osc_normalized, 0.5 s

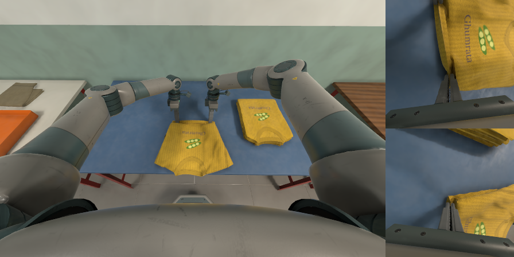R 648 -117 27, -26 0 -97, -97 0 26, 2. L 648 103 28, -26 -1 -97, -97 0 26, 4. Base. Head 0 56. Camera 129 0 715, 55 0 -83, 0 -100 0

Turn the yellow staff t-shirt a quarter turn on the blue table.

[-0.049, -0.001, -0.005, 0.000, 0.000, 0.000, 0.99, -0.049, -0.002, -0.008, 0.000, 0.000, 0.000, 0.99, 0.000, 0.000, 0.000, 0.000, 0.000]
